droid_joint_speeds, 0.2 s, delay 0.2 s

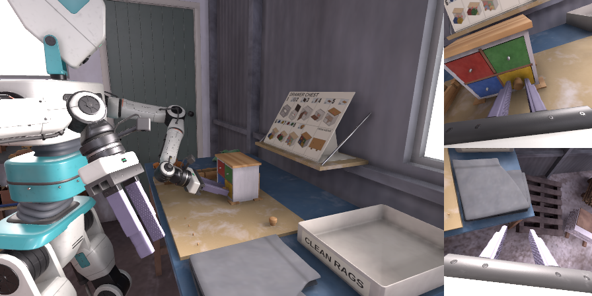R joints 104 80 -100 129 -112 80 49, 451 -363 183, 45 -14 -88, 0 -99 15, 55. L joints 81 22 -125 105 17 -98 -58, 557 204 53, 80 42 -42, 39 -91 -17, 33. Torso joints 365. Base. Camera 601 -770 448, -5 97 -22, 100 5 0

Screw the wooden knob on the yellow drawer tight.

[0.00, 0.00, 0.00, 0.00, 0.00, 0.00, 0.00, 0.57, -0.51, 0.63, 0.10, 0.07, -1.53, 0.60, 1.97, 0.75, -0.001, 0.000, 0.000, 0.00]
